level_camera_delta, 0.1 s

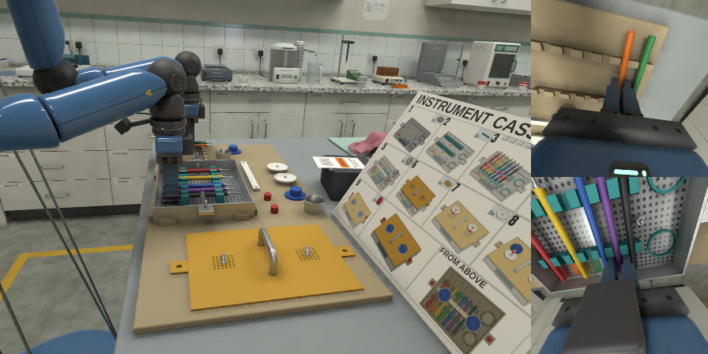R -180 317 687, 0 100 0, 23 0 -97, 14. L -210 321 1024, 0 100 0, -23 0 97, 9. Base. Camera 355, 2 38 93, 100 -6 0

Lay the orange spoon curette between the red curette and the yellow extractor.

R500498500 L500499500500500500491 B500500500
